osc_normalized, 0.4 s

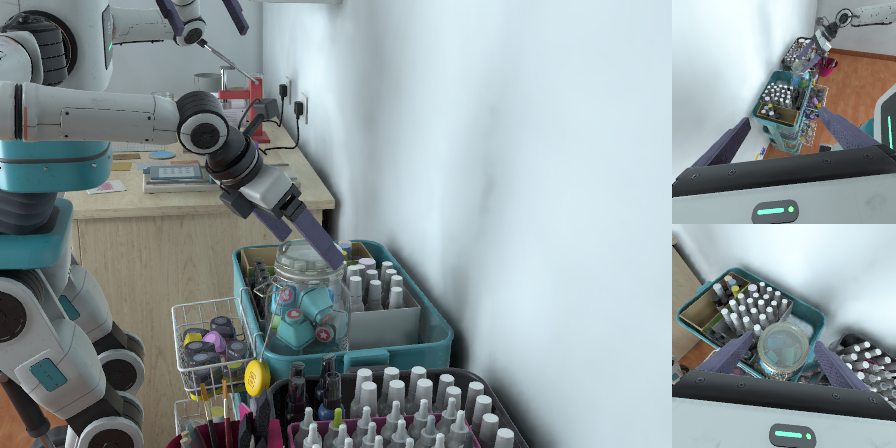R 429 -451 923, 58 29 -76, 44 -90 0, 115. L 332 37 1176, 32 -68 -66, -90 -44 3, 128. Camera 233 -1434 1324, 22 91 -34, 97 -22 4

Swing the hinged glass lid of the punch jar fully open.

[0.041, 0.005, -0.026, -0.010, 0.009, 0.014, -0.75, 0.000, 0.000, 0.000, 0.000, 0.000, 0.000, -1.00]
